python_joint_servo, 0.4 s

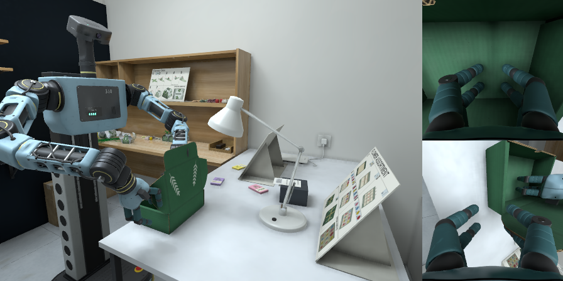R joints 57 43 -66 72 101 -70 -74, 540 -171 853, 0 57 -82, -2 82 57, 45, tips 19 -30 131, 19 30 131, -19 29 131, -19 -30 131. L joints 61 12 -85 66 64 -78 -35, 499 40 763, 0 0 -100, 0 100 0, 30, tips 19 23 131, 19 -23 131, -19 -23 131, -19 23 131. Torso joints 702. Base. Camera 1018 -640 1212, -48 85 -21, 87 49 1
right.servo_j([0.995, 0.744, -1.154, 1.255, 1.760, -1.223, -1.285])
right.gripper.move(0.045)
right.move_thumb(0.019, -0.030, 0.131)
right.move_index(0.019, 0.030, 0.131)
right.move_middle(-0.019, 0.029, 0.131)
right.move_ring(-0.019, -0.030, 0.131)
left.servo_j([1.062, 0.213, -1.476, 1.144, 1.120, -1.355, -0.610])
left.gripper.move(0.030)
left.move_thumb(0.019, 0.023, 0.131)
left.move_index(0.019, -0.023, 0.131)
left.move_middle(-0.019, -0.023, 0.131)
left.move_ring(-0.019, 0.023, 0.131)
torso.move(0.702)
base.move(0.000, 0.000, 0.000)

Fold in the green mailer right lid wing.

right.servo_j([0.955, 0.800, -1.158, 1.418, 1.733, -1.174, -1.192])
right.gripper.move(0.044)
right.move_middle(-0.019, 0.031, 0.132)
right.move_ring(-0.019, -0.031, 0.131)
left.servo_j([1.047, 0.200, -1.484, 1.110, 1.113, -1.331, -0.620])
left.gripper.move(0.037)
left.move_thumb(0.019, 0.024, 0.132)
left.move_index(0.019, -0.029, 0.133)
left.move_middle(-0.019, -0.030, 0.133)
left.move_ring(-0.019, 0.026, 0.132)
torso.move(0.701)
